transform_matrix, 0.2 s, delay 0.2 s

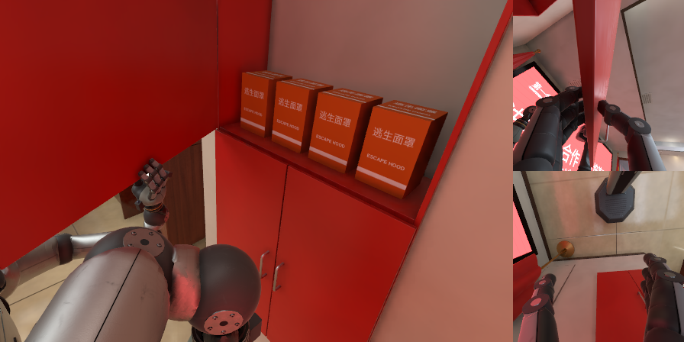R 336 -253 1425, 1 0 -100, 1 100 0, 126, tips 0 -75 145, 23 74 147, 0 74 147, -23 74 147. L 459 252 1527, -21 -30 93, -47 87 17, 7, tips 0 6 144, 23 -18 146, 0 -19 147, -23 -20 146. Camera 230 -396 1879, 62 62 -48, 73 -68 6
right matrix: -1.000 0.006 0.009 0.336 0.006 1.000 0.002 -0.253 -0.009 0.002 -1.000 1.425; gripper: 0.126; thumb: 0.000 -0.075 0.145; index: 0.023 0.074 0.147; middle: 0.000 0.074 0.147; ring: -0.023 0.074 0.147
left matrix: 0.861 -0.465 -0.205 0.459 0.398 0.868 -0.297 0.252 0.316 0.174 0.933 1.527; gripper: 0.007; thumb: 0.000 0.006 0.144; index: 0.023 -0.018 0.146; middle: 0.000 -0.019 0.147; ring: -0.023 -0.020 0.146

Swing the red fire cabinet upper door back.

right matrix: -1.000 0.006 0.010 0.336 0.006 1.000 0.003 -0.253 -0.010 0.003 -1.000 1.425
left matrix: 0.926 -0.284 -0.249 0.432 0.222 0.942 -0.251 0.325 0.306 0.178 0.935 1.527; gripper: 0.000; thumb: 0.000 -0.003 0.139; index: 0.023 -0.012 0.144; middle: 0.000 -0.012 0.144; ring: -0.023 -0.016 0.144
